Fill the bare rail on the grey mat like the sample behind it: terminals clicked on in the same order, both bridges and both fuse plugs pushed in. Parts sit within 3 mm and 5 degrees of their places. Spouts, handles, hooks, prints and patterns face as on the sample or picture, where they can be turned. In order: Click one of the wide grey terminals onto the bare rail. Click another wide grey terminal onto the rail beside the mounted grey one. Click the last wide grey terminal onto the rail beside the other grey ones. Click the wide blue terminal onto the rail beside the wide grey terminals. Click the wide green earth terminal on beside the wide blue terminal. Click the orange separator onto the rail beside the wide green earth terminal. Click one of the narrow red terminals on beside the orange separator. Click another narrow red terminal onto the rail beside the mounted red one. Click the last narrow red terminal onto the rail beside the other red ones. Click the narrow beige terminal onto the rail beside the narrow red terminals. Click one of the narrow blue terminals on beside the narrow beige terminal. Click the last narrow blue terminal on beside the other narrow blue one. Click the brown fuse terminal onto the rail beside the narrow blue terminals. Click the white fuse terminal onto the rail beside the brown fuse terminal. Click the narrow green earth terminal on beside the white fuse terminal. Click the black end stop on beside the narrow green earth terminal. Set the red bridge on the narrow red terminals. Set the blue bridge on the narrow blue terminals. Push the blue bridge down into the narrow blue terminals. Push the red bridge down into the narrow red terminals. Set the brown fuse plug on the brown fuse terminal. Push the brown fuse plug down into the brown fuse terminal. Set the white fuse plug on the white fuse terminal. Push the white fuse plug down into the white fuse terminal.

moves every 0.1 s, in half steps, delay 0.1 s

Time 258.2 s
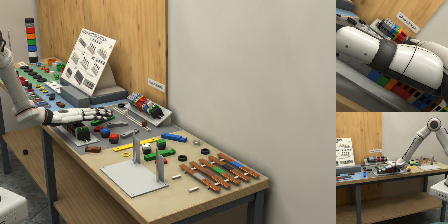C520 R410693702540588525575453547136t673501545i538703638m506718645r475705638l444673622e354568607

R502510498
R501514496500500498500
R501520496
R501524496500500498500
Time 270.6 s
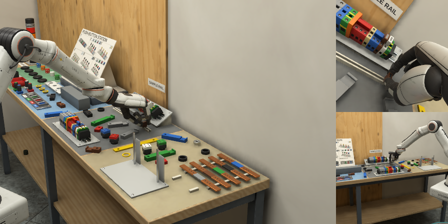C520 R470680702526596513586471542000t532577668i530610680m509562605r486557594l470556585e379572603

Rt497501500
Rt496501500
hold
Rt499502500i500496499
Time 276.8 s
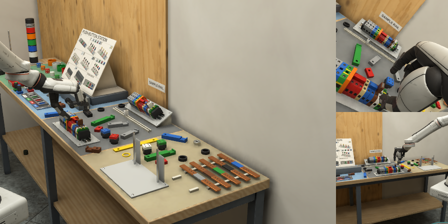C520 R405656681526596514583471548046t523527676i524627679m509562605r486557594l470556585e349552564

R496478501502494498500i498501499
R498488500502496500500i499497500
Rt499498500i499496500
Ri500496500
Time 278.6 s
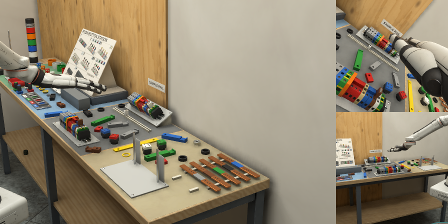C520 R404653682526595516581469551048t590641608i538703638m506718645r475705638l443673623e348552562

Rt524487492
Rt523485494
Rt522484494
Rt521482493
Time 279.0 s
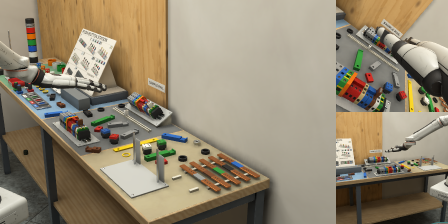C520 R404653682526595516581469551068t625621599i538703637m506718644r475706638l443675621e348552562

Rt519481493
Rt517481493
Rt516479492
Rt516477491
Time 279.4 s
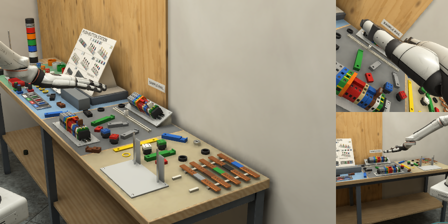C520 R404653682526595516581469551088t645601592i538703637m506718644r475706638l443675621e348552562

Rt515476490
Rt514476489
R502500500t512475489
R507510503502498498500t510475489
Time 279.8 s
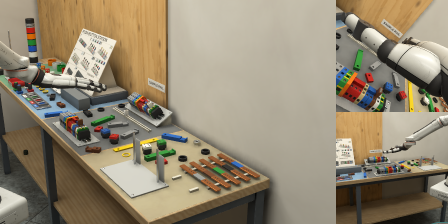C520 R404653682526595516581469551117t663572579i538703637m506718644r475706638l443675621e348552562

R512524509503496495500t507476489
R517532512505496495500t506476489
R518534514505494495500t504476488
R518534514506494492500t502475488
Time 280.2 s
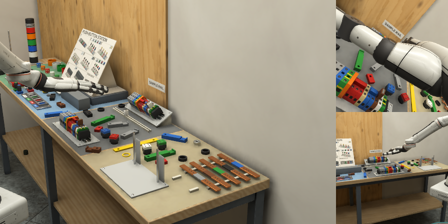C520 R407658684529594519578466552136t673542566i538703637m506718644r475706638l443675621e349553567

R520536514506494492500t501476488
R520536514506494492500t499475488
R518534514505494495500t499480486
R518534514505494495500t499486491
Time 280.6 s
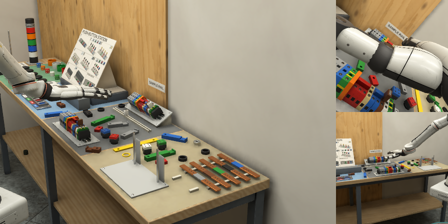C520 R411666688533592524573460555136t674511550i538703637m506718644r475706638l443675621e352554575

R520536514506494492500t499493496
R519536512506494492500t499496500
R517534512505494495500
R518534514503496497500
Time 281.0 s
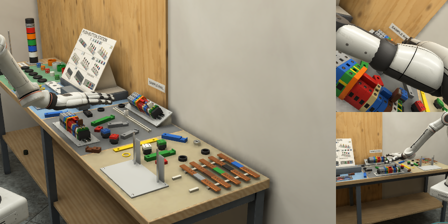C520 R415673692535589528569455557136t674502545i538703637m506718644r475706638l443675621e355557584

R518536516
R518536514
R515536511
R512538508
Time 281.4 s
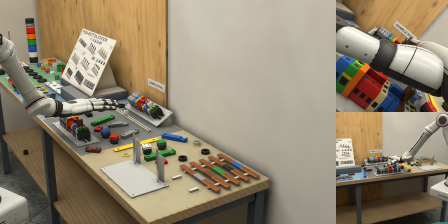C520 R419682696536589529568454558136t673501545i538703637m506718644r475706638l443675621e359561593

R510538506
R507536503
R502530500
R500520498
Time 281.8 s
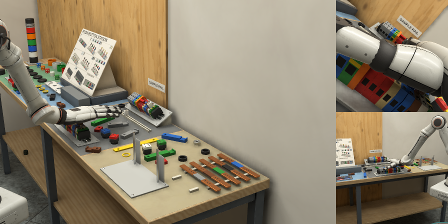C520 R421690697536589529568454557136t673501545i538703637m506718644r475706638l443675621e361565600

R500514498
R500508498502500500500
R499510496502500498500
R499514496
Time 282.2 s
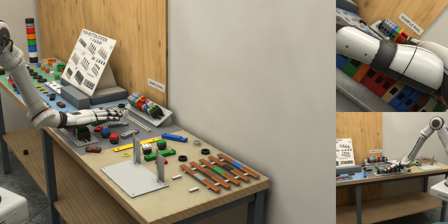C520 R421692697535589530568453557136t673501545i538703637m506718644r475706638l443675621e362566601

R498518498503500497500
R498520498
R499522496503500495500
R500524498503502493500
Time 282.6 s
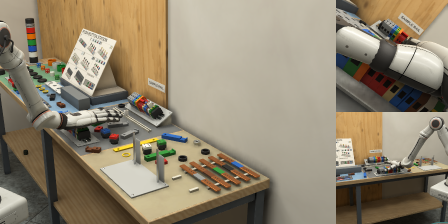C520 R421693697535588531568453557136t673501545i538703637m506718644r475706638l443675621e362566601

R498526498502502491500
R498522498
hold
hold
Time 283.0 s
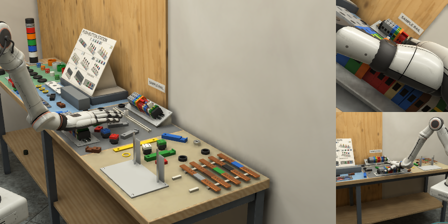C520 R421693697536588531567453557136t673501545i538703637m506718644r475706638l443675621e362566602

R499514496503502495500
R499506496502502498500
R500490498499500496500
R500472498499500496500
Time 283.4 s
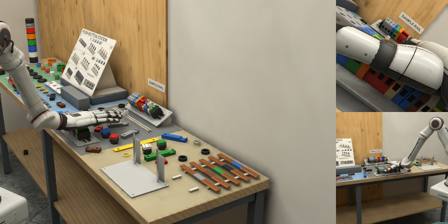C520 R420693697535589530568454557136t673501545i538703637m506718644r475706638l443675621e361566601

R500456498
R497444495
R487430487500502502500
R478418476499504504500
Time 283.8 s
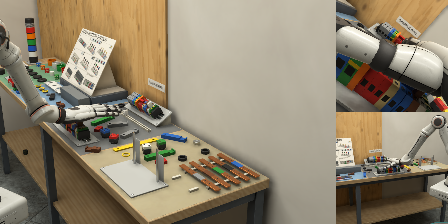C520 R419682696536589529568454557136t673501545i538703637m506718644r475706638l443675621e358561592

R468414468495506507500
R461418462492510510500
R458420460491512512500
R461428462491512512500
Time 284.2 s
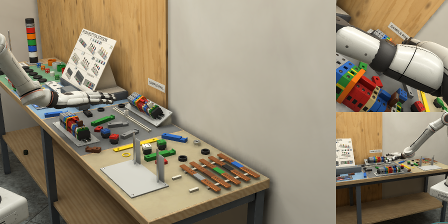C520 R413667689533591525574459554136t673501545i538703637m506718644r475706638l443675621e351554574

R466438469490508510500
R474452475492506508500
R481464482493506506500
R487476487495504505500
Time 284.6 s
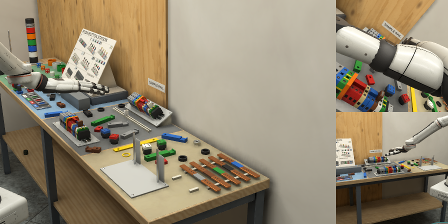C520 R406655683528594518580467551136t673501545i538703637m506718644r475706638l443675621e348552563

R494488493
hold
hold
hold
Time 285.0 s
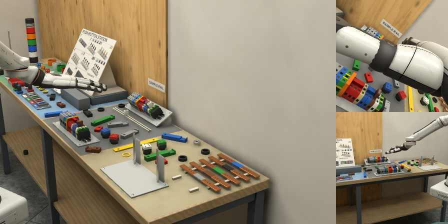C520 R404653681527595516581469550136t673501545i538703637m506718644r475706638l443675621e348552562

hold
Rt495492522i497494508m500489511r500498502
Rt473480566i491479521m499440533r501472521l501488510
Rt438475597i487465529m500372515r506398528l508443527
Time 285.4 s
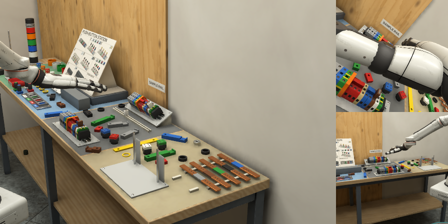C520 R405653681527595516581469551136t667491571i534697646m506700660r475699644l444672624e348552562

Rt397484598i487454530m502364460r510360480l521394503
Rt377503566i492464519m504409433r509390437l524398456
R500498498t412510531r505453429l508440441
Rl506485459
